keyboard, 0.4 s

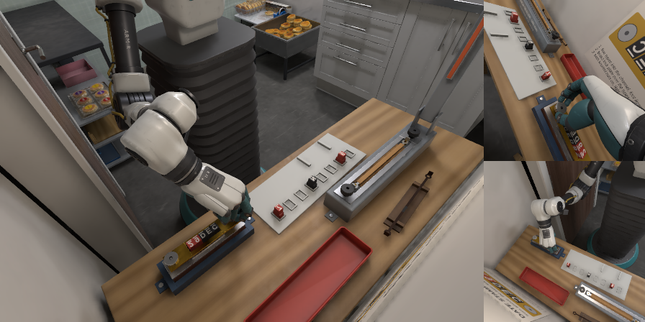R -61 468 295, 0 100 0, 96 0 -28, 19, tips 16 30 124, 24 64 125, 6 64 125, -10 43 56, -22 42 51. Base. Camera 551, -6 73 68, 100 8 0

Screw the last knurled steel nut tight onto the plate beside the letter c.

> f1 x15
